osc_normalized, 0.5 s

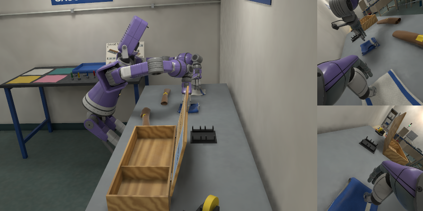R 555 -154 923, 0 1 -100, 2 -100 -1, 32, tips 16 26 123, 21 72 125, 4 75 125, -12 77 122. L 585 179 924, 0 1 -100, -6 100 1, 31, tips 16 -27 123, 21 -72 125, 4 -74 125, -12 -77 121. Base. Camera 692 -1951 1628, -17 91 -37, 98 16 -6

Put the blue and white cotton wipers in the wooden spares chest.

[-0.001, -0.071, -0.148, 0.018, 0.004, -0.001, 0.10, 0.001, -0.009, -0.002, 0.000, 0.000, 0.000, 0.000, -0.009, -0.001, 0.000, 0.000, 0.000, -0.016, -0.048, -0.133, 0.019, 0.005, 0.095, 0.11, 0.001, 0.014, 0.002, 0.000, 0.000, 0.000, 0.000, 0.000, 0.000, 0.000, 0.000, 0.000, 0.000, 0.000, 0.000]
